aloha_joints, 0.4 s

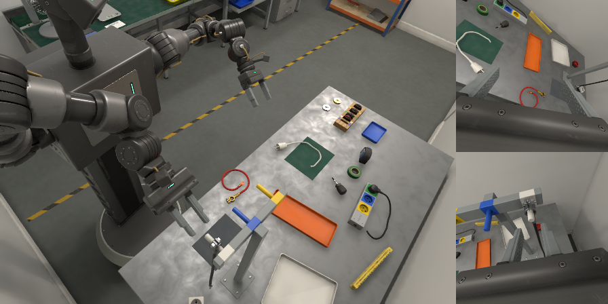R joints 144 4 -125 127 -68 -22 34, 564 -125 485, 85 -9 -51, -11 -99 0, 32. L joints -43 65 68 142 -65 -8 -51, 393 460 340, 78 -22 -59, 1 -93 36, 110. Torso joints 819. Base. Camera 724 -302 1087, -30 51 -80, 80 60 8
[-0.743, 1.131, 1.181, 2.477, -1.141, -0.137, -0.894, 1.00, 2.515, 0.065, -2.179, 2.218, -1.193, -0.378, 0.595, 0.29, 0.819, 0.000, 0.000, 0.000]

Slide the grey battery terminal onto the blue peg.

[-0.743, 1.129, 1.185, 2.480, -1.144, -0.135, -0.893, 1.00, 2.385, 0.079, -2.240, 2.107, -1.162, -0.492, 0.495, 0.29, 0.820, 0.000, 0.000, 0.000]
